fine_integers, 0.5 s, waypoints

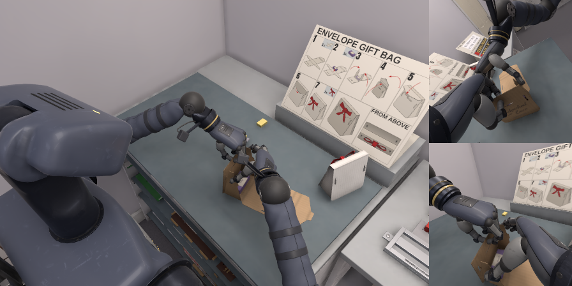R 496 48 921, -5 71 -70, 97 19 13, 96, tips 15 -16 120, 21 109 122, 4 110 123, -12 110 120, -28 105 102. L 491 72 915, 5 -16 -99, -29 94 -16, 0, tips 17 -36 106, 20 -49 106, 6 -45 63, -10 -43 56, -22 -41 51. Base. Camera 32 -340 1652, 47 51 -72, 68 -73 -7
49565,4773,92058,-15404,-19696,-7829,9600,1522,-1629,12049,2126,10914,12200,403,11000,12346,-1239,11018,12010,-2764,10532,10150,49089,7243,91523,-4605,30702,-2534,0,1718,-3601,10623,1959,-4934,10644,634,-4548,6306,-988,-4301,5621,-2167,-4149,5104,0,0,0

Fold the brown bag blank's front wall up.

49513,4722,92016,-15402,-19761,-7884,9600,1514,-1616,12100,2124,10984,12221,399,10995,12351,-1245,11013,12015,-2839,10778,9914,49326,6384,91162,-4637,30848,-1962,71,1750,-3967,10552,2049,-4450,10304,624,-4543,6345,-999,-4326,5609,-2130,-4148,5104,89,4,13
